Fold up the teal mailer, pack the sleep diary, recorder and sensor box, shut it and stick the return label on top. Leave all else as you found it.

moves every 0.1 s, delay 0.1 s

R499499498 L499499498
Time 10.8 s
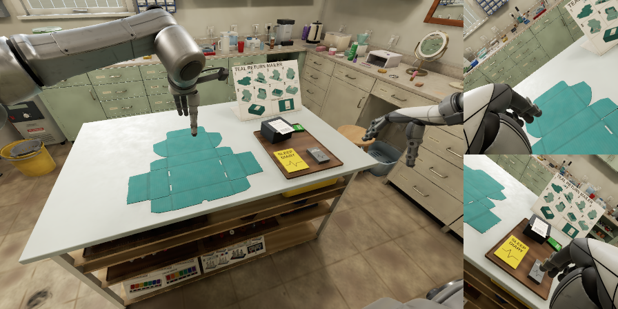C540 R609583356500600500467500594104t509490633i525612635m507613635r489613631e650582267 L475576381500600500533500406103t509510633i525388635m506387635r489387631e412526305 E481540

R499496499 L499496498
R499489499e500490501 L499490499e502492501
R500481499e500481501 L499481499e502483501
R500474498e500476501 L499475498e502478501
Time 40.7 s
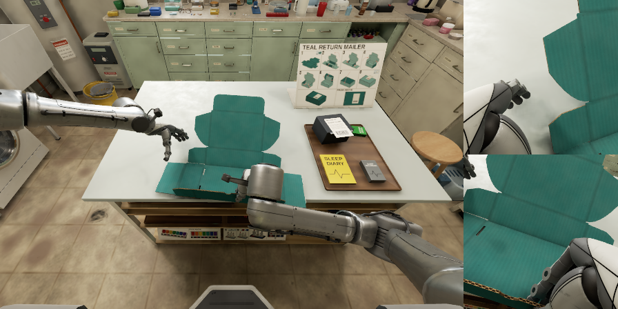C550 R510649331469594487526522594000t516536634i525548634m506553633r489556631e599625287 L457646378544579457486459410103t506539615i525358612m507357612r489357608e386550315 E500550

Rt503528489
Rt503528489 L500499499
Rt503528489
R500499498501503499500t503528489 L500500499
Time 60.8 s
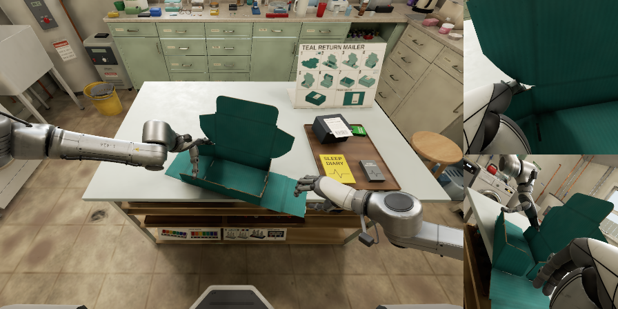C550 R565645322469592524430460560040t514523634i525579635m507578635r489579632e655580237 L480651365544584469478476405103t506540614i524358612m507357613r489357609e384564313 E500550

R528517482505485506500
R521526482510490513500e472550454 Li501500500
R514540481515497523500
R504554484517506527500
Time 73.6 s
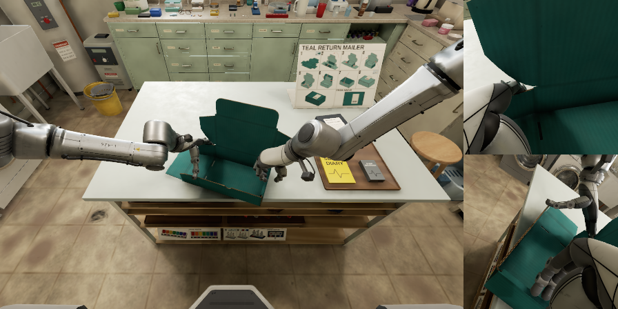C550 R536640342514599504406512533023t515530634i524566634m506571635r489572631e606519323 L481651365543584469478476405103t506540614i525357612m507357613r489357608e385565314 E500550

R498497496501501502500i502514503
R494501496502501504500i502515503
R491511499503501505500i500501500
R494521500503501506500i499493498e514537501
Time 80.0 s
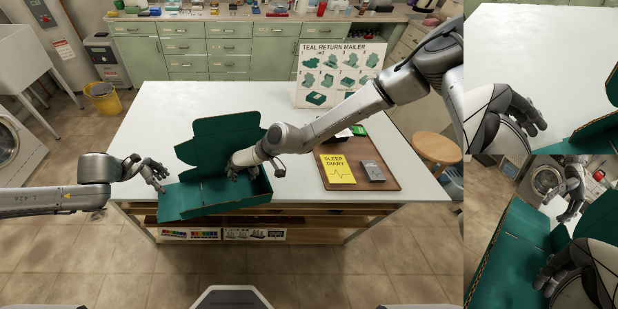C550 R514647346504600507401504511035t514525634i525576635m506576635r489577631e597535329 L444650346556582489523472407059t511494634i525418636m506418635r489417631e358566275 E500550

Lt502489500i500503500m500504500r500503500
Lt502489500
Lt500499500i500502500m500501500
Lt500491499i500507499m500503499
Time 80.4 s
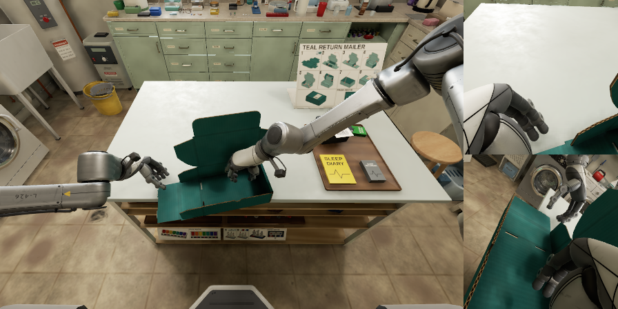C550 R514647346504600507401504511035t514525634i525576635m506576635r489577631e597535329 L443650346556582489523472407044t513482634i525421636m506421635r489420631e358566276 E500550

R501500499 Lt500498500i500500499m501500500
R501508499 Li500499500
R501518500500501500500 L502499499t500499501i500496501m500498501
R502524500500502500500 L513499504499501501500t500498500
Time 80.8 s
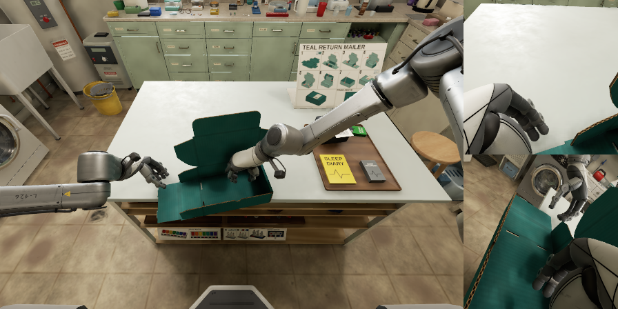C550 R514650346504600506401504511035t514525634i525576635m506576635r489577631e597538330 L444650346556582489523472407041t514479634i525422635m507422635r489420631e358566276 E500550

R502525500500502500500 L526499510498503501500
R501522500500502500500 L535499514498503501500e520508535
R501517499 L536499513498503502500
R502511499501501500500 L528499495501502502500
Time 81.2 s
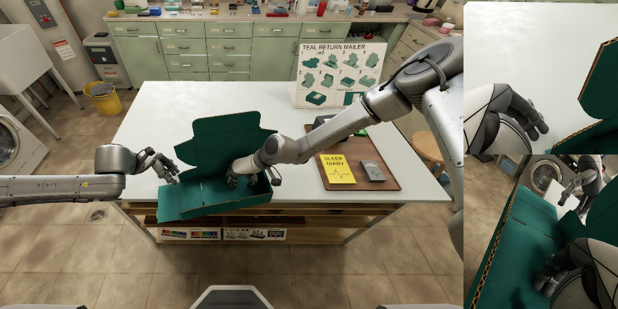C550 R513658346504600506401503514034t514525634i525573634m506576635r489577631e596546330 L456650351554583485520470407040t514477634i525421636m506421636r489420631e365569288 E500550

Ri500503502 L518501472505501502500
Ri500505503 L515502463512501505500
Rt500502500i500505502 L519503468517501509500t500499500i500502499m500501499r499501500
Rt500500501i500505502 L525503477520501513500t500497500i500504499m500502499r499504500
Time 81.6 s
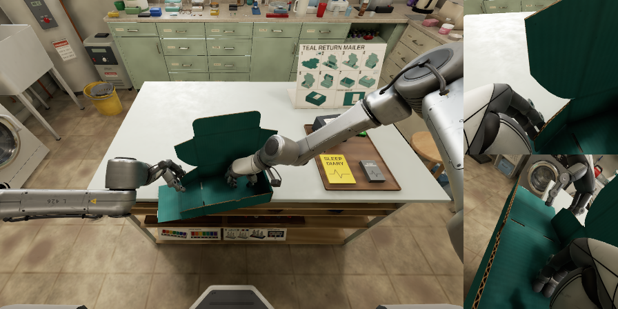C550 R513658347503600506401502514033t514525634i524572634m506576635r489577631e598548331 L463651341547588497520486403040t514477634i525419636m506421635r489420631e366581284 E500550

L529503484520501516500t500492499i500507499m500503499r500507500e527545510
Ri501506502 L532503491519500518500t501484497i499511498m500505499e538544520
Rt500499500i501507502 L533503498518499519500t502479494i499514497m500506498r500504500e547544525
L534502506518498518500t501479493i499514496m500508498r500502500e552540526
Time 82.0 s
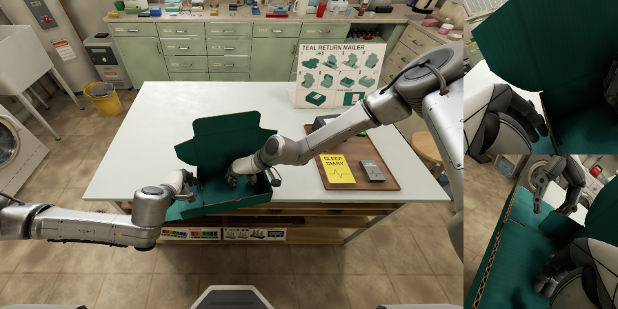C550 R513658347503600506401502514032t515526634i525573634m506576635r489577631e597547331 L474653338524594522520518404017t517462631i524431634m506426634r489427631e380599290 E500550

Rt500498500i501508503 L533502514519497516500t501484495i499511498m500507499r500504500e553534525
Ri500509503 L528502525520497512500t499492498m500506500r500504500e546523520
L522503532522499507500t499494498i500505499m500505500e535514515
Ri500510503 L513502524516500504500t498500501i500503500e520507509
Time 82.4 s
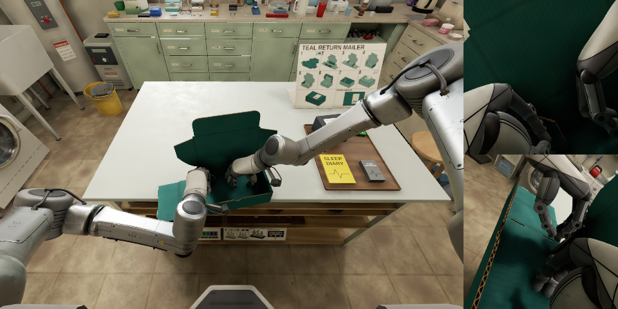C550 R513658347502600506401501514034t514525634i525573635m506576635r489577631e597548331 L484653348507587550518548414000t519450628i523439633m506436633r489432631e398610298 E500550

Lt498505503i501500501m500499502e507502504
Rt500501500i501511503 L498499496496500499500t497508503i500498501m500495502r500499500
L495499487488500497500t497510504i501496502m500494503
Ri501512502 L492498483484500497500t497515504i501491502m500492502r500496500
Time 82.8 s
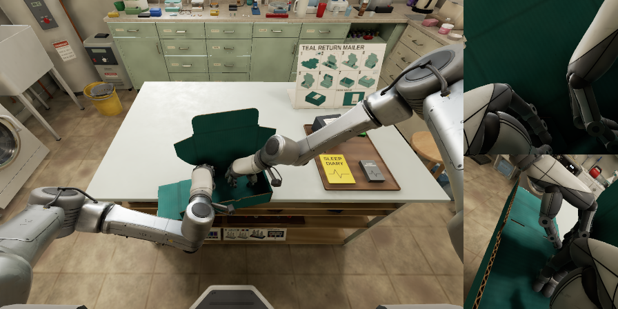C550 R513658347502600506401501514034t514525634i525574635m506576635r489577631e598548330 L484654348507587548518546413005t517458632i524437634m506435634r489431631e399610298 E500550

L490497482483500497500t498509503i501495502m500497502r500500499e483490497
Ri500513502 L488497484483500497500t499508501i500494501m500494501r500497500e482487498
L486496486483500496500t499507500i500491500m500494500r500495500e479485496
L471496490481501492500t498510500i500488500m500491500r500491500e460473487
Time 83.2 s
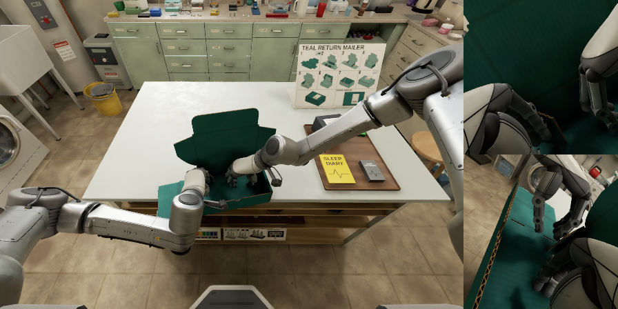C550 R513658347502600506401501514033t514526634i525574635m506576635r489577631e598548330 L480653340512596526520523405025t515470634i525429636m506428635r489428631e391606296 E500550

Ri501514502 L453495494479501488500t499507500i500492500r500493500e440455475
L445494489488501490500i500497500e439456462
L447494480500500496500e451468455
Ri501515502 L458497469507500500500e465483453
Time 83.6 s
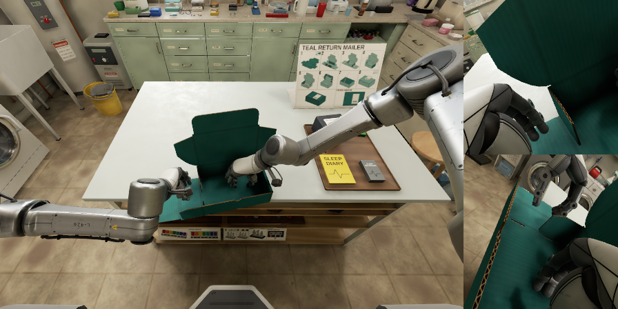C550 R513658347502600506401501514033t514526634i525574635m506576635r489577631e598548330 L460651334524597510520505402039t514477634i525421636m506421636r489421631e369590282 E500550

L470498462509500502500e475493455
Ri501516503 L492499455510500502500e490512464
L512499453510500502500
Ri501516503 L525500469506500502500
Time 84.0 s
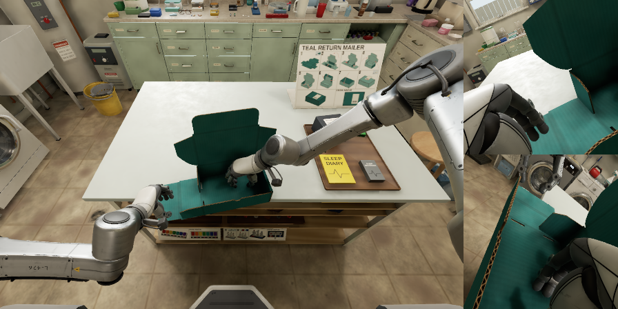C550 R513658347502600506401501514034t514526634i525574635m506576635r489577631e598548331 L455649317522595523520519404039t514477634i525421636m506421636r489421631e364594267 E500550

Ri501517502 L530500492
L531501507e527528520
Ri501517502 L529500510e526522522
Ri501518502 L517500519498500499500e515506521
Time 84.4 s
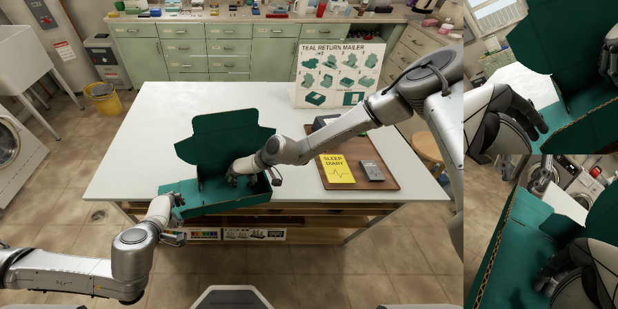C550 R513658347502600506401501514034t514526634i525575635m506576635r489577631e598548331 L466650317521595525520521404039t514477634i525421636m506421636r489421631e374606272 E500550

L503500531495500499500e502489522
L500500539492500499500e501481528
Ri501518502 L507500540489500500500e510485535
L519501536486500501500e522491541
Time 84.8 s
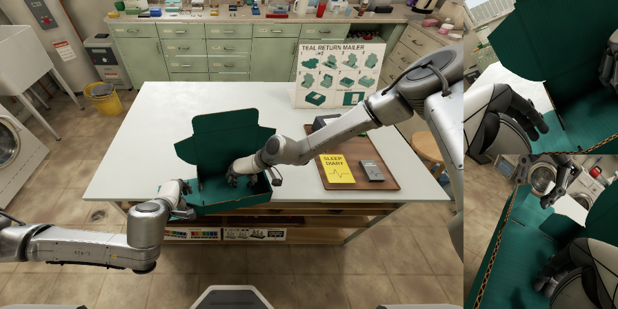C550 R513658347502600506401501514034t514526634i525575635m506576635r489577631e598548331 L469650331521597514520510402041t514479635i525421636m506421636r489421631e376601284 E500550

Ri501519502 L529502529484500501500e531495544
L536503517482500501500e536498542
L538504506480500500500t501497499e538501537
Ri501520502 L536505493479500498500e533502527
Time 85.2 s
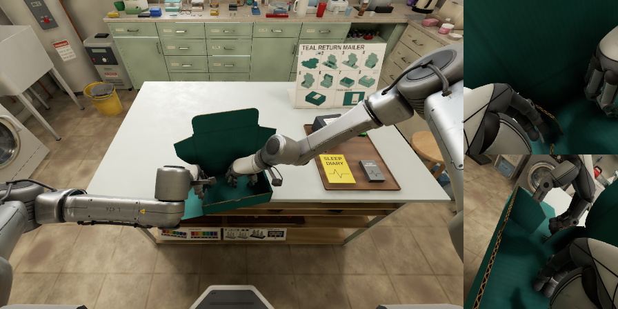C550 R513658347502600506401501514034t514526634i525575635m506576635r489577631e598548330 L482652338521597488520484403039t514477634i525421636m506421636r489421631e390600300 E500550

L531507483478500497500
L520505485484500497500i500501500
L507501493494501499500t500501500
Ri501520502 L494490498508505501500t500502501
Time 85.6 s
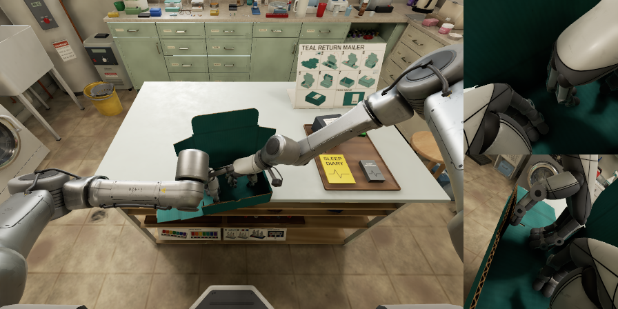C550 R513658347502600506401501514034t514526634i525575635m506576635r489577631e598548330 L491654332524592468519463409036t515474633i525422636m506421636r489421631e397602305 E500550

L485480500521511503500t499504501
L479474499528515505500i500499500
Ri501521501 L478474499530516505500t500503500e474488487
L479475499530516505500e472487484
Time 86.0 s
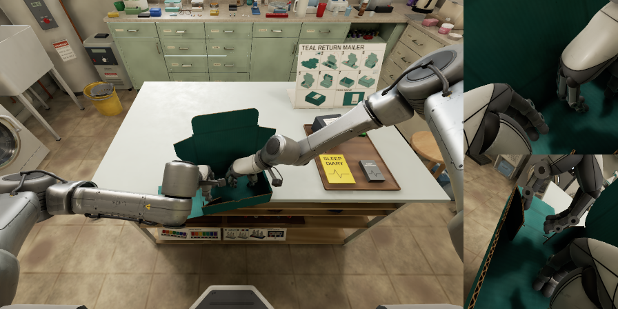C550 R513658347502600506401501514034t514526634i525576635m506576635r489577631e598548330 L484644333515599498502498400039t514477634i525421636m506421636r489421631e388598301 E500550

L479476500529516505500e470488480
Ri502520502 L485484500520511503500t500499500e478491483
L493494499
L498499500502501500500
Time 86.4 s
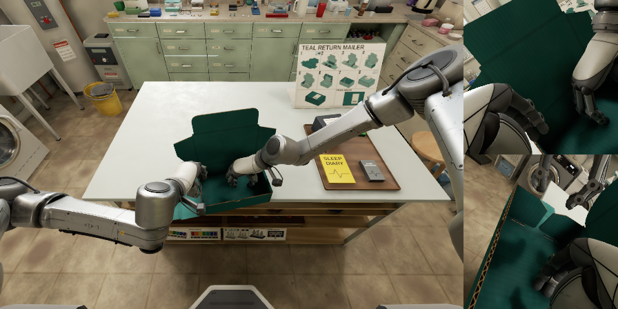C550 R514658347502600506401501514034t514526634i525576635m506576635r489577631e598548331 L478637334512596524486526404040t514478634i525421636m506421636r489421631e380594295 E500550

hold
hold
hold
Ri501520502
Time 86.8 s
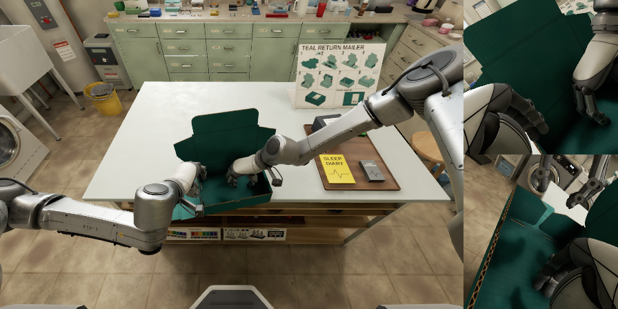C550 R513658347502600506401501514034t514526634i525576635m506576635r489577631e598548330 L478637334512596524486526405040t514477634i525421636m506421636r489421631e380594295 E500550

L499501501
L498501501
hold
Ri501520502
hold
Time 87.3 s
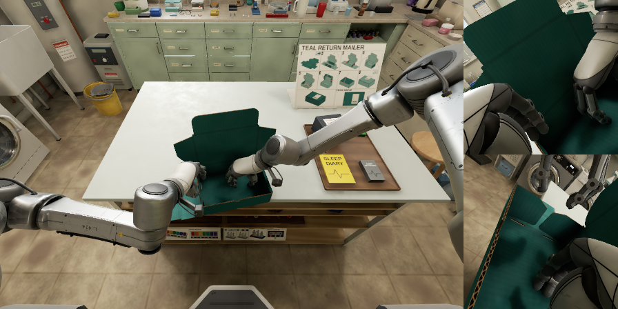C550 R513658347502600506401501514034t514526634i525576635m506576635r489577631e598548330 L478638334512596524486526405040t514477634i525421636m506421636r489421631e379594294 E500550

hold
L478502492502515500500
L456503483503529500500
Ri501519502 L442504476504536499500e432423431
L443505476505536498500
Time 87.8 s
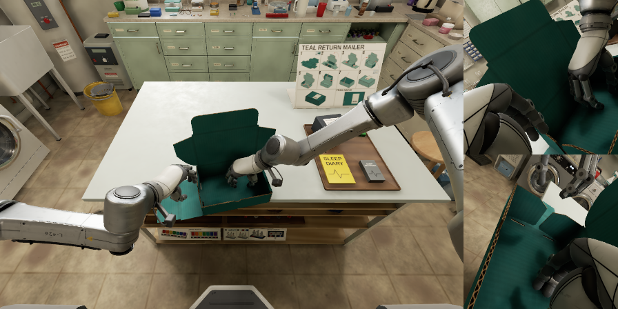C550 R514658347502600506401501514034t514526634i525576635m506576635r489577631e598548330 L464638329519595524456530415040t514477634i525421636m506421636r489421631e360575277 E500550

L456508480504529499500
Ri501520502 L470510485502520499500
L479510489502515498500
Ri501520502 L479510490502513498500
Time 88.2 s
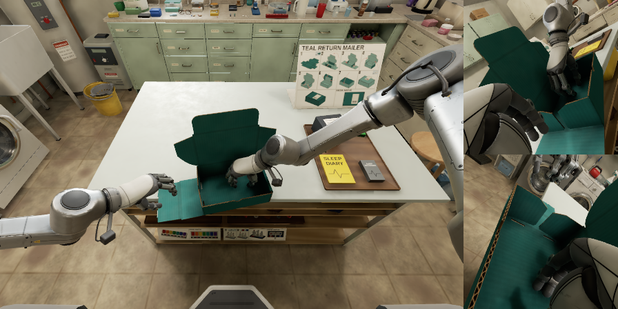C550 R513658347502600506401501514034t514526634i525575635m506576635r489577631e598548330 L450641322528593522432536436040t514477634i525421636m506421636r489421631e351567256 E500550

L477511489502512498500
L472514488503515497500
L462522484505521494500
L458530482509521487500e524555449
